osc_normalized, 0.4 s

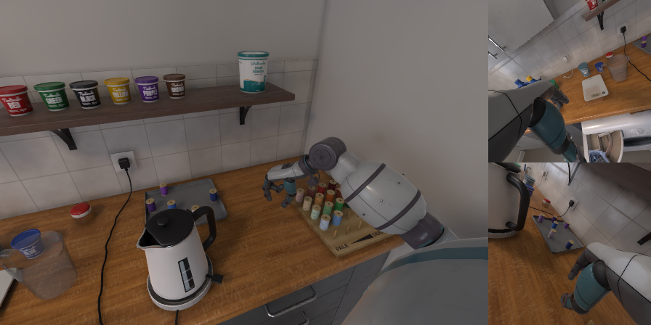R 514 -531 107, 6 1 -100, 95 31 6, 19, tips 22 31 153, 23 86 154, 9 54 93. L 447 455 326, 0 0 -100, -100 0 0, 119, tips 21 14 152, 30 -130 154, 6 -130 154. Base. Head -39 32. Camera 118 -57 632, 66 -54 -52, -64 -77 0

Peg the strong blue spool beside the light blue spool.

[0.418, 0.403, -0.017, -0.012, 0.033, 0.193, 0.69, 0.000, 0.000, 0.000, 0.000, 0.000, 0.000, 0.000, 0.000, 0.000, 0.000, 0.000, 0.000, 0.000, 0.000, 0.000, -1.00, 0.000, 0.000, 0.000, 0.000, 0.000, 0.000, 0.000, 0.000, 0.000, 0.000, 0.000, 0.000, 0.000, 0.000]
